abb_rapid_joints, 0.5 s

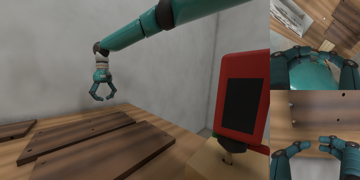R joints 128 51 -111 72 117 -71 -56, 617 -173 85, 0 -1 -100, -9 100 -1, 17, tips 0 -18 130, 12 16 130, -12 16 130. L joints 145 67 -61 124 -42 102 37, 275 108 350, 1 0 -100, 47 -88 0, 17, tips 0 18 130, 12 -16 130, -12 -16 130. Torso joints 391. Base. Camera 173 -52 197, 82 -56 -14, -57 -83 0
T_ROB_R: MoveAbsJ [128.2,50.5,-111.5,71.7,117.3,-71.0,-56.0], vmax, fine, tool0;
T_ROB_R: g_MoveTo 16.9;
T_ROB_R: Set_thumb [0.0,-18.0,129.7];
T_ROB_R: Set_index [11.5,16.0,130.3];
T_ROB_R: Set_middle [-11.5,16.0,130.3];
T_ROB_L: MoveAbsJ [145.2,67.0,-60.7,123.6,-41.9,101.7,37.0], vmax, fine, tool0;
T_ROB_L: g_MoveTo 17.2;
T_ROB_L: Set_thumb [0.0,18.0,129.9];
T_ROB_L: Set_index [11.5,-16.1,130.3];
T_ROB_L: Set_middle [-11.5,-16.4,130.2];
Set_torso [391.4];
Set_base [0.0,0.0,0.0];

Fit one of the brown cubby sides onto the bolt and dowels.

T_ROB_R: MoveAbsJ [127.2,46.5,-109.2,66.6,117.3,-73.2,-73.0], vmax, fine, tool0;
T_ROB_R: g_MoveTo 17.1;
T_ROB_R: Set_thumb [0.0,-18.1,129.6];
T_ROB_R: Set_index [11.5,15.9,130.2];
T_ROB_R: Set_middle [-11.5,16.1,130.3];
T_ROB_L: MoveAbsJ [145.1,67.1,-60.8,123.8,-42.0,101.5,36.9], vmax, fine, tool0;
T_ROB_L: g_MoveTo 17.3;
T_ROB_L: Set_thumb [0.0,18.5,130.1];
T_ROB_L: Set_index [11.5,-15.9,130.2];
T_ROB_L: Set_middle [-11.5,-16.5,130.1];
Set_base [0.0,0.1,0.0];
